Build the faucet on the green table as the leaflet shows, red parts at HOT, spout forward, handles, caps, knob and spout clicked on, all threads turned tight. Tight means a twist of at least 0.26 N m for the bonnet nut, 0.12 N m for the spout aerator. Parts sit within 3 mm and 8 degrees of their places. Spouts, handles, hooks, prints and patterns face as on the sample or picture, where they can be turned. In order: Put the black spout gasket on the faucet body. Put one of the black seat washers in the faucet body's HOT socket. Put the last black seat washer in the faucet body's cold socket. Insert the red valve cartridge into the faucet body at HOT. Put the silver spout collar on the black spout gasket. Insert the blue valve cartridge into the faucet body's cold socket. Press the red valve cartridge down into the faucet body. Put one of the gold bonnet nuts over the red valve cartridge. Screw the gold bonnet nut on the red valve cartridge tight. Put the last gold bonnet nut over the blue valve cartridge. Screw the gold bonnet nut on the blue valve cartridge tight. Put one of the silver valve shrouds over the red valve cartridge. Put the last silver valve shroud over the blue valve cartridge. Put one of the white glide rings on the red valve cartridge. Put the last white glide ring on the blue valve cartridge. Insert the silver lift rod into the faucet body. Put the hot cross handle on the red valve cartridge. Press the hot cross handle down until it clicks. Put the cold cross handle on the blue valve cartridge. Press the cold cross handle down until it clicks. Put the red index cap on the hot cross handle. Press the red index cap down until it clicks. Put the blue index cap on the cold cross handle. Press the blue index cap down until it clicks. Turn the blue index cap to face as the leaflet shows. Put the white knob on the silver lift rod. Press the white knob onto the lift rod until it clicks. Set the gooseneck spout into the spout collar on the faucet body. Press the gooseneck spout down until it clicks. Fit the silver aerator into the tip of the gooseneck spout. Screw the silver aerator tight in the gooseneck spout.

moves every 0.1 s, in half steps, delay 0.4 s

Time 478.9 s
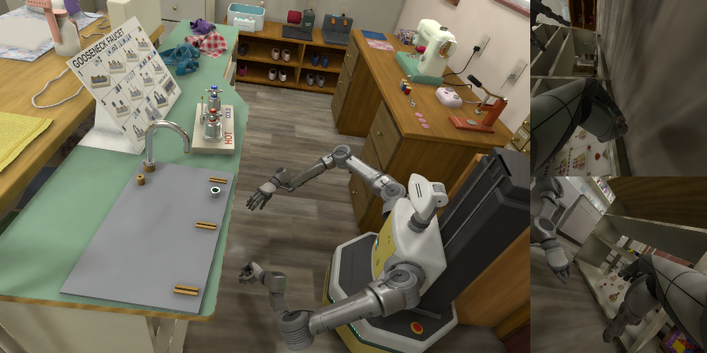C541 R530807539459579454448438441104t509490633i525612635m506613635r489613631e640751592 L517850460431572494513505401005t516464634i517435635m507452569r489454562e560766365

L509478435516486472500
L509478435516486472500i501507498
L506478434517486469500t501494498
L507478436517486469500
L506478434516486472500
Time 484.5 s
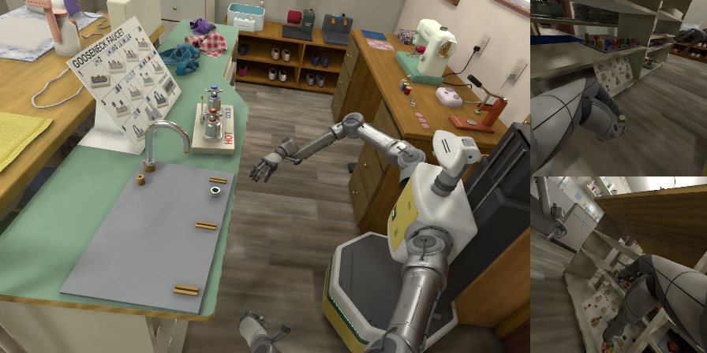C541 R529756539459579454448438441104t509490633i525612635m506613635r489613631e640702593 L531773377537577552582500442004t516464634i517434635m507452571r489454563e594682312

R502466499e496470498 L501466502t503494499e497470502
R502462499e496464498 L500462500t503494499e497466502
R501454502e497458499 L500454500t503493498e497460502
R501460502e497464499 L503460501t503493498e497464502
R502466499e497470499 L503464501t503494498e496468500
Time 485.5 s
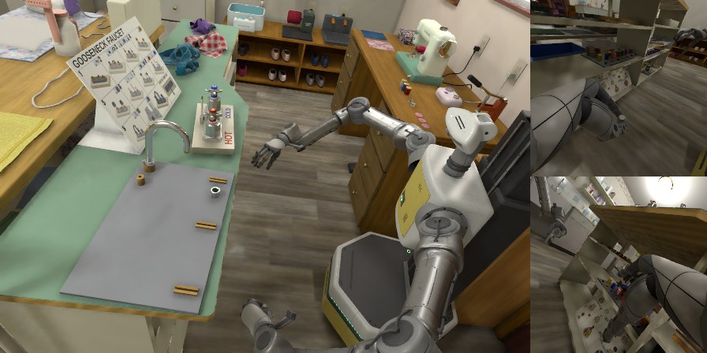C541 R530734539459579454448438441104t509490633i525612635m506613635r489613631e640679593 L531752377537577552582500442004t516463634i517434636m507452571r489454563e594659312

R503454501e497456499 L500452500t503494498e497456502
R503458501e497460499 L503458501t503494498e497460502
R500460500e496464498 L503460501t503494498e497464502
R500460500e496464498 L500458500t503494499e497464502
R503460501e496464498 L500460500t503494499e497464502
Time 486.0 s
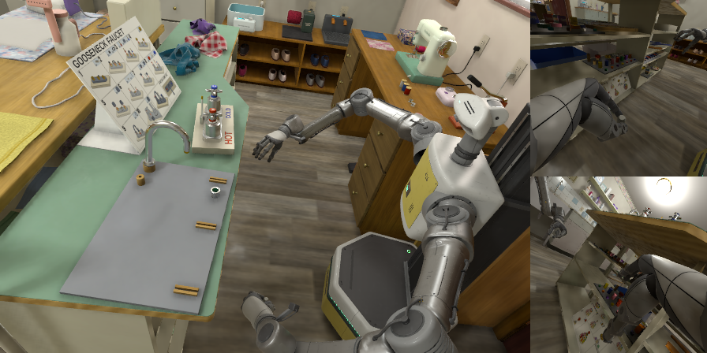C541 R530722539459579454448438441104t509490633i525612635m506613635r489613631e640667593 L530739377537577552582500442004t516463634i517434636m507452571r489454563e594647312

R503464501e496464498 L503466501t503494499e493466504
R502472499e495470496 L503472501t503494498e493472504
R502480499e498480497 L500480500t503494498e496482505
R501486502e496490498 L500486500t503494498e498490504
Lt503494499
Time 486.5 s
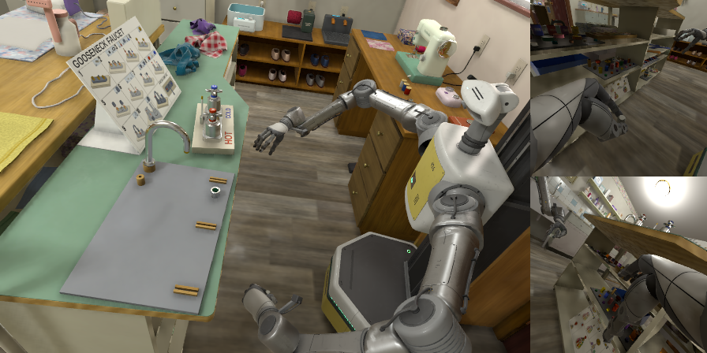C541 R530713539459579454448438441104t509490633i525612635m506613635r489613631e640658593 L531730377537577552582500442004t516463634i517434636m507452571r489454563e594639312

Lt503494499
R502496499 Lt503494499
Lt503494498
Lt503494498
L503496501t503494498
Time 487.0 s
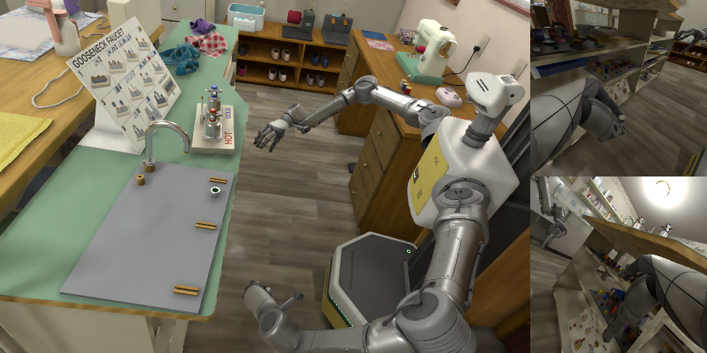C541 R529710539459579454448438441104t509490633i525612635m506613635r489613631e640653592 L530727377537577552582500442004t516463634i517434636m507452571r489454563e593634313

R503494501 L503494501t503494498
R503488501e496492498 L503488501t503494499e497494502
R503482501e496484498 L502482499t503494499e495486503
R502476499e495478499 L500476500t503494499e495480503
R502472499e495474499 L501470502t503494498e497476502
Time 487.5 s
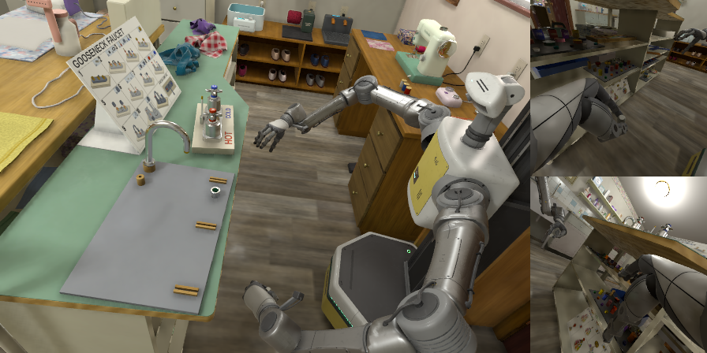C541 R529709539459579454448438441104t509490633i525612635m506613635r489613631e640653592 L531727377537577552582500442004t516463634i517434636m507452571r489454563e593634313

R501462502e496468498 L503462501t503494498e498468501
R501456502e496460498 L502454499t503494498e497460502
R502452499e496458498 L502452499t503494499e497458502
R502446499e497454499 L501446502t503494499e498454501
R503446501e497452499 L501446502t503494499e498454501
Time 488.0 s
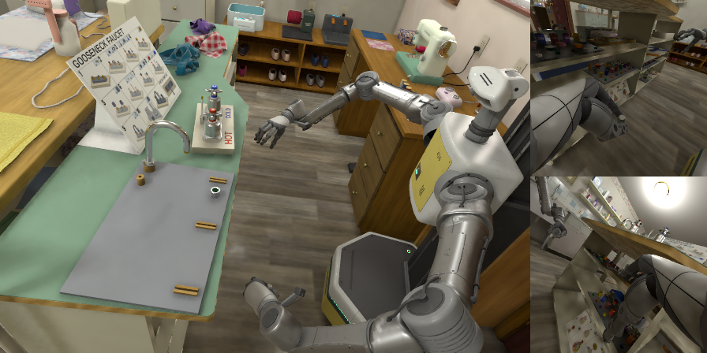C541 R529702539459579454448438441104t509490633i525612635m506613635r489613631e640646593 L531720377537577552582500442004t516463634i517434636m507452571r489454563e593627312

R503452501e496454498 L503452501t503494498e497456502
R503454501e496456498 L503454501t503494498e495458503
R500456500e496458498 L501454502t503494498e495458503
R501456502e496460498 L500456500t503494499e497460502
R503456501e496460498 L502456499t503494499e497460502
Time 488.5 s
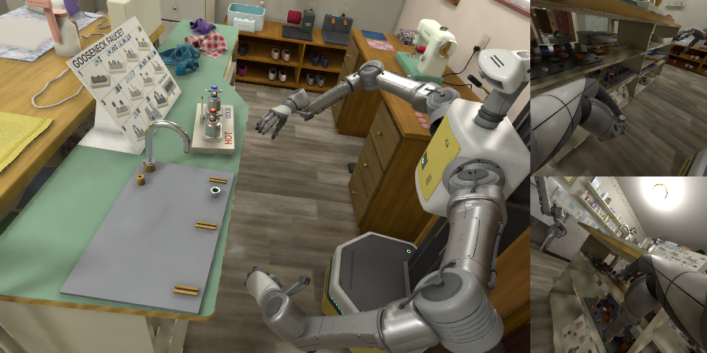C541 R530690539459579454448438441104t509490633i525612635m506613635r489613631e640636593 L531708377537577552582500442004t516463634i517434636m507452571r489454563e594616312

R503454501e496458498 L503454501t503494499e497458502
R502454499e495458499 L503454501t503494498e495458503
R502460499e495464499 L501460502t503494498e495464503
R503464501e496466498 L500460500t503494498e497468502
R503458501e496462498 L502456499e497462502
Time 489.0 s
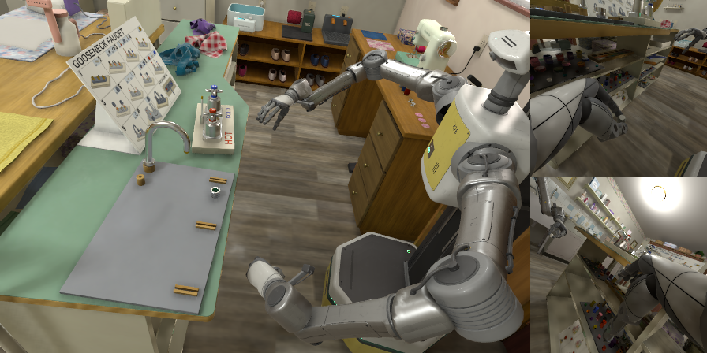C541 R529678539459579454448438441104t509490633i525612635m506613635r489613631e640624593 L531696377537577552582500442004t516463634i517434636m507452571r489454563e594604312

R503454501e495458499 L503454501e497460502
R503462501e494464497 L503462501t503494499e495466503
R500460500e494464497 L501460502t503494499e495464503
R500456500e496460498 L501456502t503494499e495460503
R503456501e496460498 L503456501t503494498e497462502
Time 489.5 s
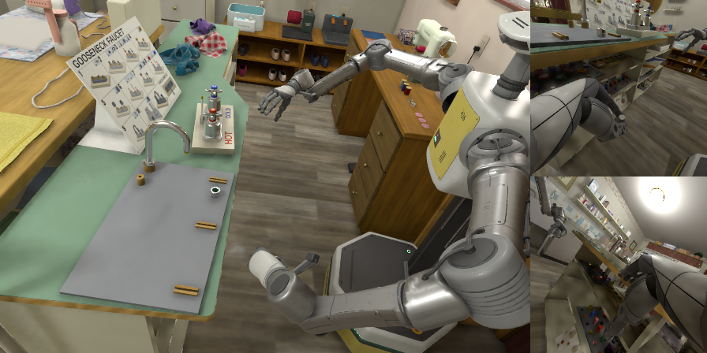C541 R529667539459579454448438441104t509490633i525612635m506613635r489613631e641613593 L530685377537577552582500442004t516463634i517434636m507452571r489454563e594593312

R504456500e496460498 L502454499t503494498e497460502
R503452501e495456499 L502452499e497458502
R503458501e495462499 L503458501e495464503
R503466501e494468497 L503464501e495468503
R502462499e494464497 L501460502e495464503
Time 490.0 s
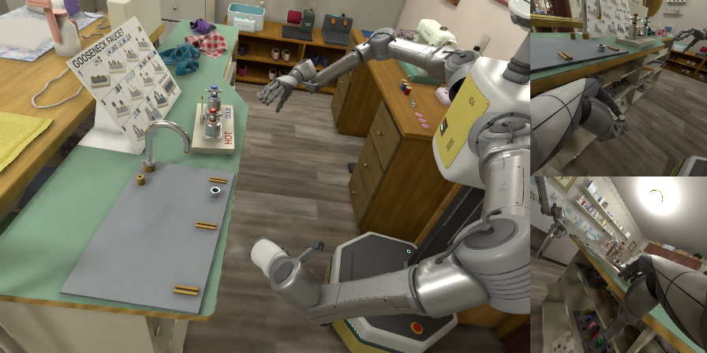C541 R529656539459579454448438441104t509490633i525612635m506613635r489613631e641602593 L531674377537577552582500442004t516463634i517434636m507452571r489454563e594582312

R502458499e494462497 L501458502e495464503
R503456501e496460498 L503458501e495462503
R503452501e495458499 L503452501t503494499e497458502
R503460501e494462497 L503458501t503494499e495464503
R503458501e494462497 L502458499t503494499e495462503
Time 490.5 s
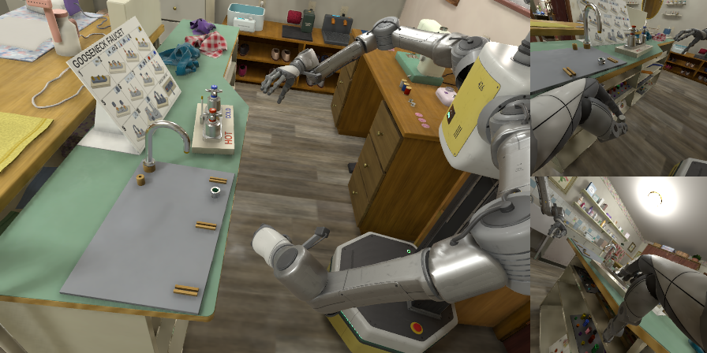C541 R529645539459579454448438441104t509490633i525612635m506613635r489613631e640591593 L530663377537577552582500442004t516463634i517434636m507452571r489454563e594571312

R503454501e494458497 L502454499t503494498e495458503
R503452501e494456497 L503452501t503494498e495458503
R503452501e494456497 L503452501e495458503
R503454501e494458497 L503454501e495458503
R503454501e494458497 L503454501e495458503
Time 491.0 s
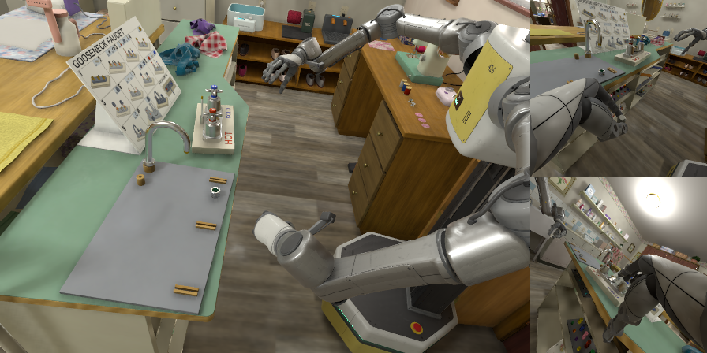C541 R529633539459579454448438441104t509490633i525612635m506613635r489613631e641577593 L530650377537577552582500442004t516463634i517434636m507452571r489454563e594558312

R502452499e494456497 L503452501e495458503
R502454499e494458497 L503454501e495458503
R503460501e494462497 L503460501e493462504
R503468501e494466497 L503466501e491468505
R503474501e494474497 L501472502t503494499e493476504
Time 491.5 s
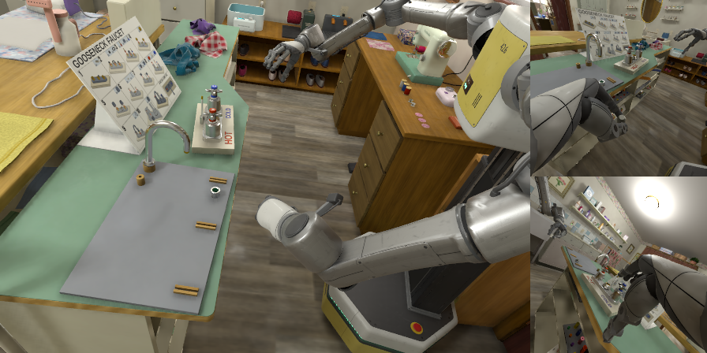C541 R529622539459579454448438441104t509490633i525612635m506613635r489613631e641567593 L530639377537577552582500442004t516463634i517434636m507452571r489454563e594548312

R503478501e494482497 L501478502t503494499e495484503
R503486501e498490497 L503486501t503494499e496492505
Lt503494498
Lt503494498
hold
